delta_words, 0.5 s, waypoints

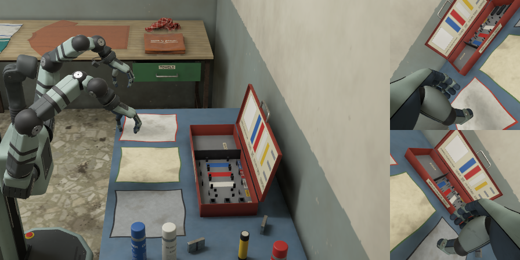R -223 880 1457, 0 100 0, 99 0 13, 39, tips 12 13 104, 18 65 105, 3 65 105, -10 65 102. L -283 851 1767, 0 100 0, -100 0 -2, 39, tips 12 -13 105, 18 -65 105, 3 -65 105, -10 -66 102. Base. Camera 1132, 1 52 86, 100 -3 0

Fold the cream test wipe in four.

R left 43 down 153 away 24 ccw 5 close 4t500503500i500499500m500499500r500499500 L right 1 down 178 near 66 cw 5 close 3t500498500i500501500m500501500r500502500 B500500500
